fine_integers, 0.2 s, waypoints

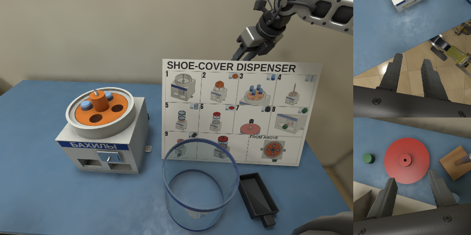R 541 -413 213, 47 6 -88, 6 -100 -3, 48. L 340 218 332, 8 -15 -98, -89 -46 0, 30. Base. Head -20 44. Camera 117 -28 457, 67 -25 -70, -34 -94 0
54090,-41263,21281,-30010,-750,-7482,4814,34005,21757,33157,25958,-15883,2292,3019,0,0,0,-3504,7692

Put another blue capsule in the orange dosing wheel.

52617,-51264,19569,-29817,-564,-8342,4814,34015,21760,33180,25961,-15892,2295,3019,-4,-1,-1,-3459,7696
